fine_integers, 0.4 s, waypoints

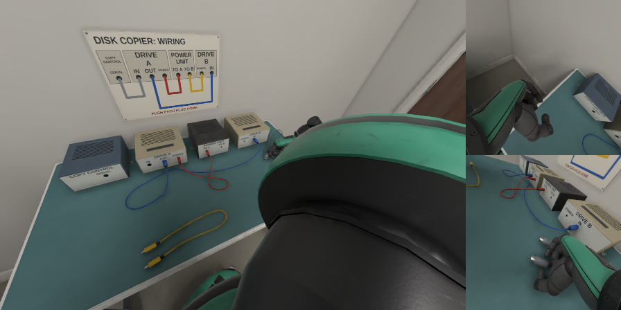R 240 -619 -3, -11 27 -95, 92 40 1, 16, tips 17 26 107, 17 69 109, 6 44 74, -10 40 66, -22 39 59. L 521 204 181, 16 -75 -64, -74 -52 43, 15, tips 17 -25 106, 17 -68 108, 6 -43 74, -10 -40 66, -21 -39 59. Base. Head -50 40. Camera 102 -63 513, 42 -58 -70, -76 -65 8
24024,-61873,-336,-15819,-24088,-2469,1604,1739,2565,10673,1696,6948,10850,603,4390,7395,-1013,4032,6631,-2162,3926,5903,52076,20431,18125,21714,-8751,6146,1520,1730,-2536,10635,1711,-6799,10770,648,-4314,7372,-1013,-4008,6584,-2119,-3891,5926,0,0,0,-8661,7037

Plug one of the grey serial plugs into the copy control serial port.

23792,-62077,-225,-15826,-24001,-2374,888,1739,2964,10672,1808,6245,10843,601,4398,7397,-1019,4036,6569,-2149,3911,5898,52091,20314,18145,21728,-8757,6139,1549,1732,-2447,10604,1696,-6772,10757,649,-4315,7383,-1019,-3999,6585,-2102,-3955,5948,-1,13,-2,-8647,7039
